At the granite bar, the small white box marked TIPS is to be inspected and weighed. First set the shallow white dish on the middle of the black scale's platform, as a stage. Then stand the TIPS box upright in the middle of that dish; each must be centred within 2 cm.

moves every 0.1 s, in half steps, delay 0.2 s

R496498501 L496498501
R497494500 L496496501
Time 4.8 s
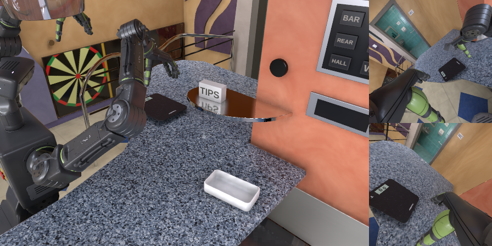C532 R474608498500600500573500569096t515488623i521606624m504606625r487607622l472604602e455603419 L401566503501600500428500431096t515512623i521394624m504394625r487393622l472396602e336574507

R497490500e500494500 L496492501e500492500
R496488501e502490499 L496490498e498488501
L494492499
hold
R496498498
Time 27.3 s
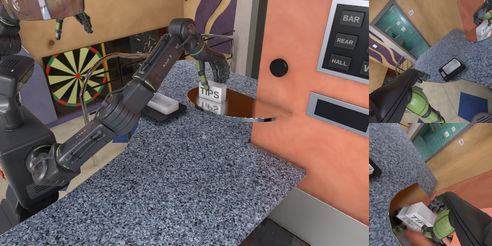C532 R520602470520596483563500577041t515519624i521574626m504574625r487575622l472576609e452598416 L401565503501600500428500431096t515512623i521394624m504394625r487393622l472396602e335572508

Rt500504500i500494500m500495500r500495500l500495500
Rt500501500i500498500m500495500r500495500l500495500
Ri500497499m500499500r500493500l500494500
Rt500509498i500494498m500499499r500499500l500495500
Rt501517497i500492498m500498499r500499499
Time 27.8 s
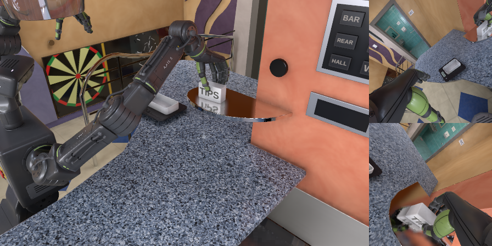C532 R520603470520597484563500577033t515520625i521568626m504568626r487568622l472569609e452598415 L401565504501600500428500431096t515512623i521394624m504394625r487393622l472396602e335572507

Rt501522495i500490498m500496499r500498499
Rt501520495
Ri500488497m500494498r500498499l500499500
Rr501497499
hold
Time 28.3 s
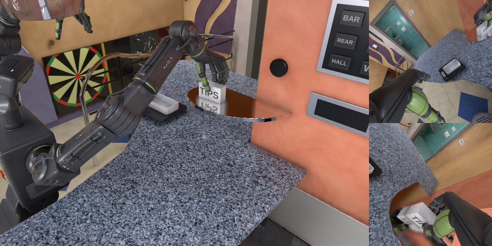C532 R520603470520597484563500577030t516523624i521568626m504568625r487568622l473564609e452598415 L401565503501600500428500431096t515512623i521394624m504394625r487393622l472396602e336572507

hold
R488482510
R475468523
R451468548
R433476567500502500500
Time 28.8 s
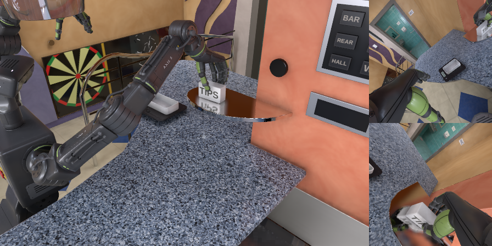C532 R519601471520597484563500577030t516523624i521567626m504568625r488568621l473564609e451596419 L401565503500600500428500431096t515512623i521394624m504394625r487393622l472396602e335572508

R424486577e480478529
R423496580500502500500e477480529
R426508580500504500500e482486532
R430518582e485490535
R438534579500504500500e491494533
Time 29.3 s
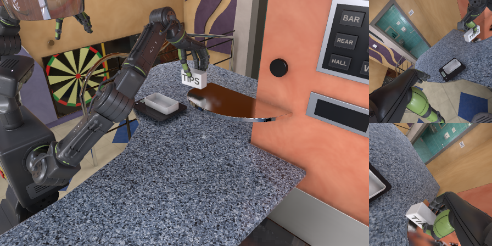C532 R502598491520596483565500576030t516523624i521567626m504568625r488568621l473564609e446591426 L401565504501600500428500431096t515512623i521394624m504394625r487393622l472396602e336572507

R444550577500506500500t499519495r500498500e496500529
R446560573e498504530
R445564568500502500500e498506530
R446566564500502500500e498506532
R447568561501502502500e496506537
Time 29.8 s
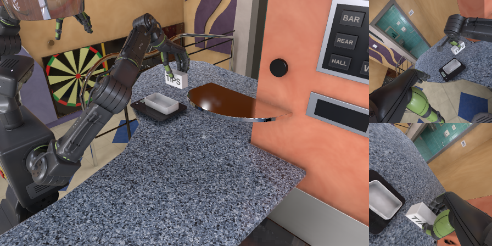C532 R487611512520596482568500574030t515523624i521567626m504568625r488568622l473564609e444591435 L401565504501600500428500431096t515512623i521394624m504394625r487393622l472396602e336572507

R453566553501502502500
R463558543500502500500
R473544530
R481532518
R489514509
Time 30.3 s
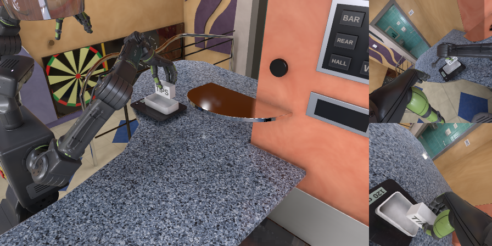C532 R475628527519596482569500572030t515523624i521567626m504568625r488568622l473564609e444593443 L401565504501600500428500431096t515512623i521394624m504394625r487393622l472396602e336572507

hold
hold
hold
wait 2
R488516507500502500500m501495498r500496499
R481532515
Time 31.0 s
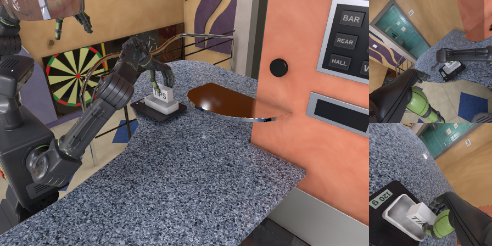C532 R474632529519597482569500572030t515523624i521567626m504568625r488568622l473564609e444594444 L401565504501600500428500431096t515512623i521394624m504394625r487393622l472396602e336572507

R484538513500502500500
R489534506500502500500e501502507
R496526501
R496516498t500514497i499491498m500496499r500497499
R497510497t500505499i500497499m500499499r500499500
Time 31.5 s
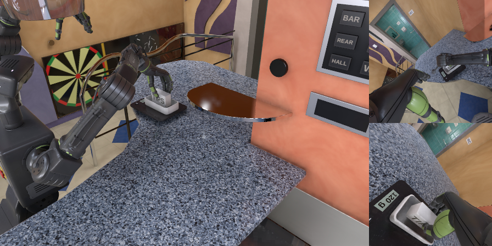C532 R471641532519597482570500571030t515523624i521567626m504568625r487568622l473564609e445595446 L401565504501600500428500431096t515512623i521394624m504394625r487393622l472396602e336572507

Rt500499500i500501500m500501500r500501500l500501500
Rt500497500i500503500m500503500r500504500l500504500
Rt500495500i500505500m500505500r500506500l500506500
Rt500494500i500509500m500507500r500508500l500514500
R497498500t500498500i500506500m500505500r500505500l500511500
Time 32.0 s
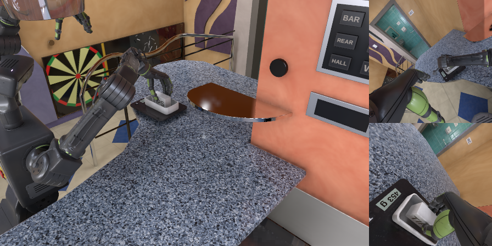C532 R471643532519597482570500571035t515520624i521570626m504570625r487570622l473566609e445596446 L401565504501600500428500431096t515512623i521394624m504394625r487393622l472396602e336572507

hold
R496480498t500490500i500511499m500512500r500512500l500513500
R496458498t500488500i500513499m500514500r500514500l500511500
R488440489504500502500i500511500m500511500
R480432472507500505500l500504499
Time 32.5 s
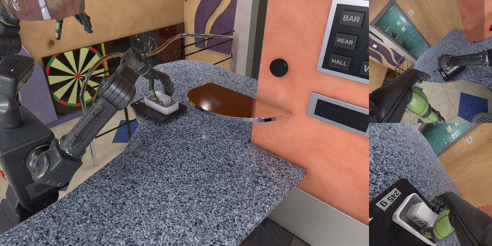C532 R472640531518597482570500571055t515512624i521582625m504582625r487583622l472586610e444595446 L401565504501600500428500431096t515512623i521394624m504394625r487393622l472396602e336572507

R469434456507500505500i500501500e491474454
R460442445504500505500e488472448
R460456447e492480455
R469470458e494488467
R482486478498500501500e496494483
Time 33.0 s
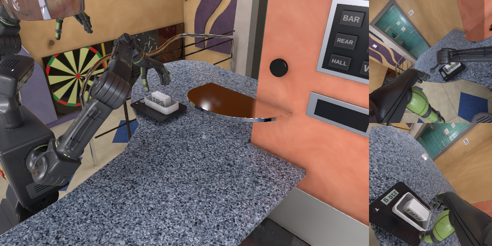C532 R464624522515598487570499571070t515505624i521589625m504589625r487590622l472592608e442589434 L401565503501600500428500431096t515512623i521394624m504394625r487393622l472396602e336572507

R492494493
hold
hold
hold
hold
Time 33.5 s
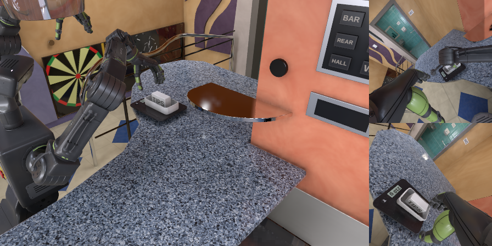C532 R461622518514598486570500571070t515505624i521589625m504589625r487590622l472592608e441588432 L401565504500600500428500431096t515512623i521394624m504394625r487393622l472396602e336572507

hold
hold
hold
hold
hold
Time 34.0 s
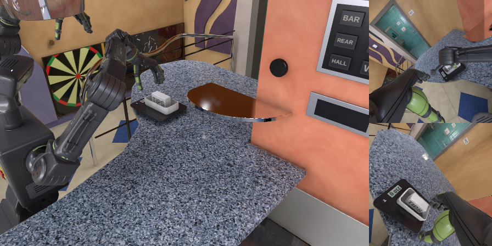C532 R461622517514598486570500571070t515505624i521589625m504589625r487590622l472592608e441588432 L401565504501600500428500431096t515512623i521394624m504394625r487393622l472396602e336572507

hold
hold
hold
hold
hold
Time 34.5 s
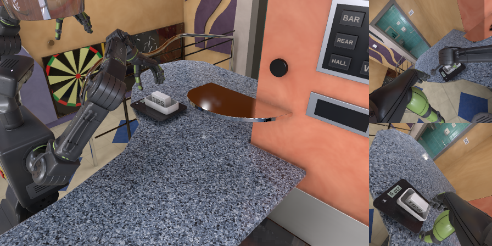C532 R461622517514598486570500571070t515505624i521589625m504589625r487590622l472592608e441588432 L401565504501600500428500431096t515512623i521394624m504394625r487393622l472396602e336572507

hold
hold
hold
hold
hold
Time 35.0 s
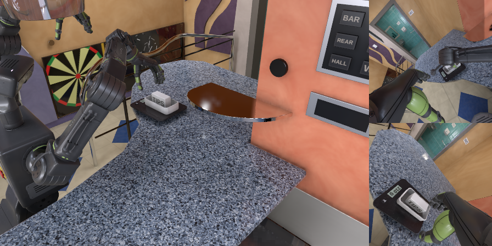C532 R461622517514598486570500571070t515505624i521589625m504589625r487590622l472592608e441588432 L401565504501600500428500431096t515512623i521394624m504394625r487393622l472396602e336572507

done
